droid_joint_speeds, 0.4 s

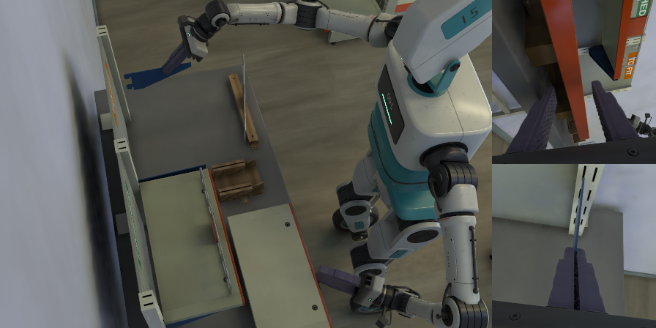R joints 69 40 -49 65 -122 67 7, 738 -343 1025, 65 10 -76, 15 -99 0, 2. L joints 13 73 -97 99 -110 -79 66, 331 312 845, 91 -42 6, -7 -1 100, 49. Torso joints 392. Base. Camera 637 831 2341, -7 -52 -85, -99 10 2

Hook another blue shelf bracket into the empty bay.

[0.10, -0.14, -0.01, -0.27, 0.01, -0.04, -0.12, 1.00, 0.18, -0.12, 0.15, 0.05, 0.16, 0.33, -0.08, 0.62, 0.000, 0.000, 0.000, 0.000]
